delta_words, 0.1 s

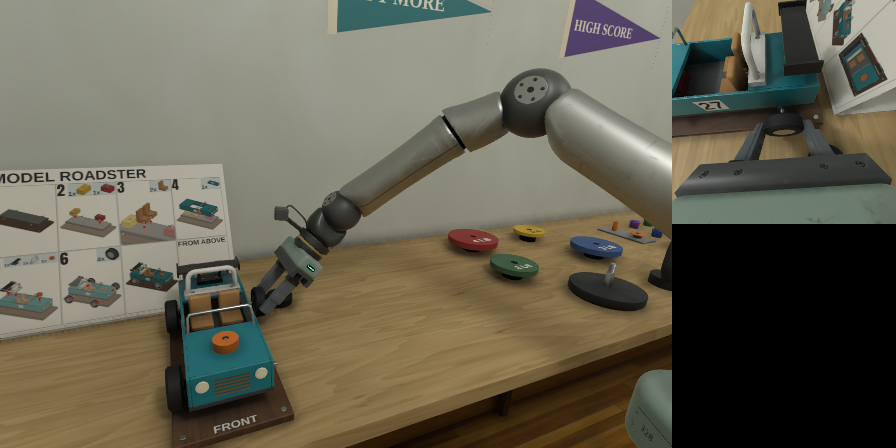R -125 363 646, -64 72 -27, -38 0 92, 55. Base. Camera 1250, 1 31 95, 100 -3 0

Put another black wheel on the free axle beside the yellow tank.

R left 3 near 2 tipaway 0 close 10 B500500500
